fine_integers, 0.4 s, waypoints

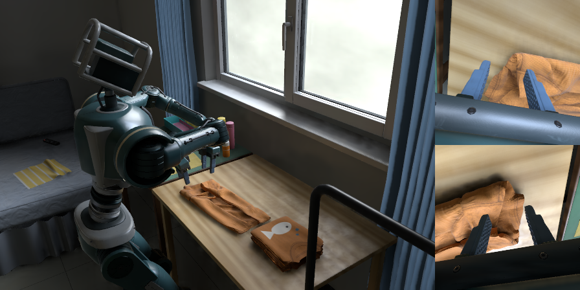R 333 180 821, 21 11 -97, -4 99 10, 51. L 469 203 817, -10 0 -99, 14 -99 -1, 51. Base. Camera -271 -1196 1674, 45 79 -42, 86 -52 -5
33307,18004,82075,-410,29222,1579,5054,46884,20345,81700,-31258,-2212,1578,5051,0,0,0

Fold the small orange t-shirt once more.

32466,18984,76948,-893,29718,-15,5054,46503,19045,76691,-32127,-508,1655,5051,-8,-10,-2
